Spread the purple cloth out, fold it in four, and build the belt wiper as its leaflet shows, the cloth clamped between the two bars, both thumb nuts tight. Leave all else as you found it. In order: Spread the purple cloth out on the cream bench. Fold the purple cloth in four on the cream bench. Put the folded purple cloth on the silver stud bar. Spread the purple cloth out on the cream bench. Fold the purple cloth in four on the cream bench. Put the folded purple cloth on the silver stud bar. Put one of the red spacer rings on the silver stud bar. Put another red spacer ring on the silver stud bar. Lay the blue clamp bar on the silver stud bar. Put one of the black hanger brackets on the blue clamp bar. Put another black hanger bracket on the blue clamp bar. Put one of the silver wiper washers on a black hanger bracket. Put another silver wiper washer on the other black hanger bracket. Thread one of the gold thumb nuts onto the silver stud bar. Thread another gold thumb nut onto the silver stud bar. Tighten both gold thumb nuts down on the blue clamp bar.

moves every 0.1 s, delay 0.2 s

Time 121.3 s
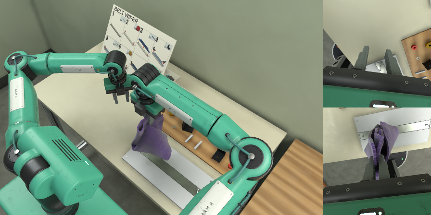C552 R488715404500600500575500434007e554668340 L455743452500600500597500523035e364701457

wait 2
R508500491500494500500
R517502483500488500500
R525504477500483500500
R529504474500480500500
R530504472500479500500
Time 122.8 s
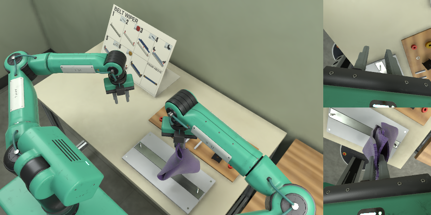C552 R515720381500600500600500493007e576681313 L455743451500600500597500523035e364701457

hold
hold
hold
hold
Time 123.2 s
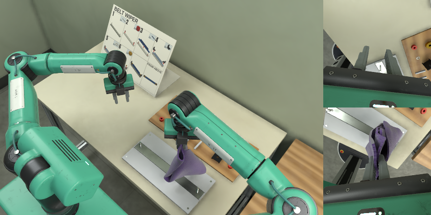C552 R516720381500600500600500494007e576681313 L455743452500600500597500523035e364701457

hold
hold
hold
hold
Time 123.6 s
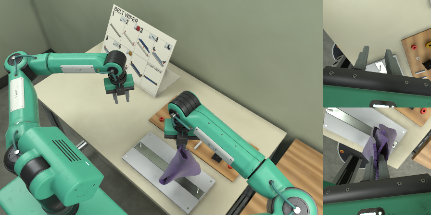C552 R516720381500600499600500494007e576681313 L455743451500600500597500523035e364701457

hold
hold
hold
hold
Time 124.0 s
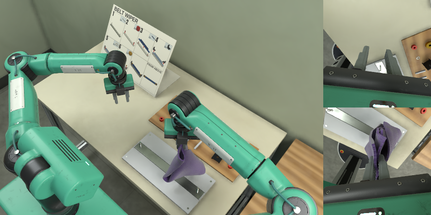C552 R516720381500600499600500494007e576681313 L455743451500600500597500523035e364701457

hold
hold
hold
hold
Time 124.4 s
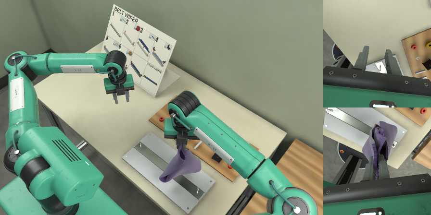C552 R516720381500600499600500494007e576681313 L455743451500600500597500523035e364701457

hold
hold
hold
hold
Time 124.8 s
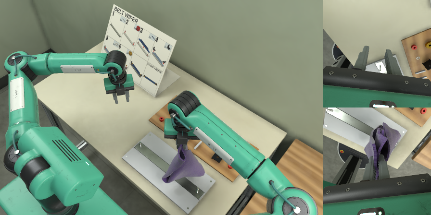C552 R516720381500600499600500494007e576681313 L455743451500600500597500523035e364701457

hold
hold
hold
hold
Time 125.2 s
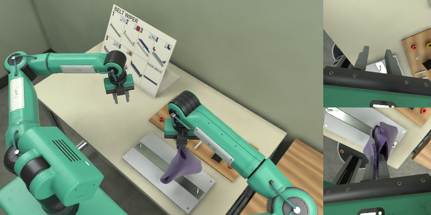C552 R516720381500600499600500494007e576681313 L455743451500600500597500523035e364701457

hold
hold
hold
hold
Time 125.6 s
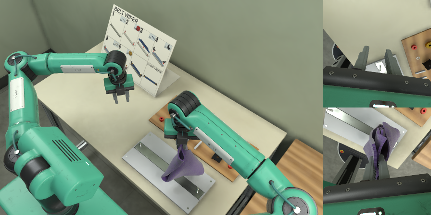C552 R516720381500600499600500494007e576681313 L455743451500600500597500523035e364701457

hold
hold
hold
hold
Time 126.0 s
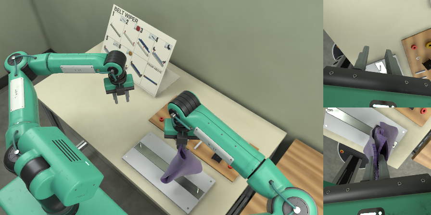C552 R516720381500600499600500494007e576681313 L455743451500600500597500523035e364701457

hold
hold
hold
hold
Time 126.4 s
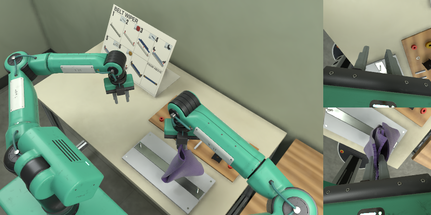C552 R516720381500600499600500494007e576681313 L455743451500600500597500523035e364701457

hold
hold
hold
hold
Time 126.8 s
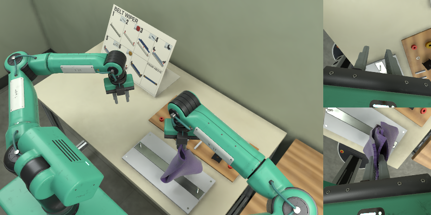C552 R516720381500600499600500494007e576681313 L455743451500600500597500523035e364701457

hold
hold
hold
hold
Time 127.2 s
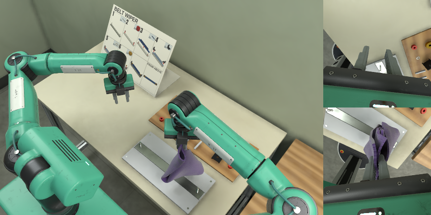C552 R516720381500600499600500494007e576681313 L455743451500600500597500523035e364701457

hold
R506506494501493500500 L495499503
R512513490501486500500 L489499508
R516519488500482500500 L486499512
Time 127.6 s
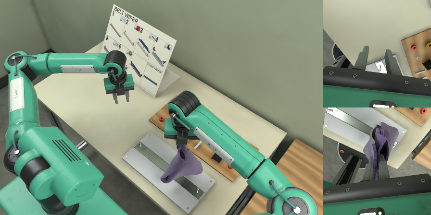C552 R516720381500600500600500495007e577681313 L455743452500600500597500523035e363701457

R515520489500483500500 L485498513
R508524494499491499500 L486499512
R500526500499500498500 L488499509
R492527507498509496500 L493499505
